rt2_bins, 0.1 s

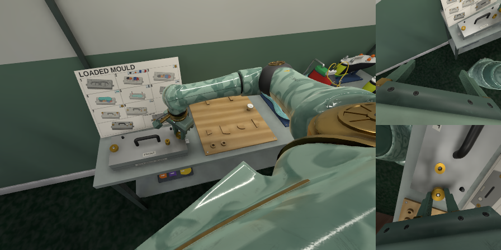R 421 -235 63, 0 -1 -100, 97 23 0, 29. L 365 324 399, 53 -20 -83, -77 -53 -36, 110. Base. Head -37 52. Camera 108 -45 592, 49 -37 -79, -60 -80 0

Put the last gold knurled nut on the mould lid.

0 128 128 128 129 127 135 160 128 128 128 128 128 128 0 128 128 128 128 128
